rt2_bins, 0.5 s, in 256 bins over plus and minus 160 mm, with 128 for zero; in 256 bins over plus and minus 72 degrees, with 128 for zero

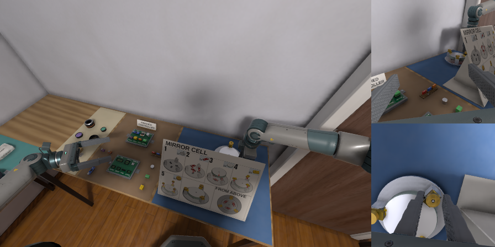R 544 -264 834, 0 0 -100, -98 18 0, 34. L 503 378 971, 43 -89 -16, -86 -46 22, 128. Base. Camera 134 5 1569, 67 3 -74, 5 -100 0

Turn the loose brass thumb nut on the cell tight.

0 130 109 183 128 128 128 186 128 128 128 128 128 128 0 128 128 128
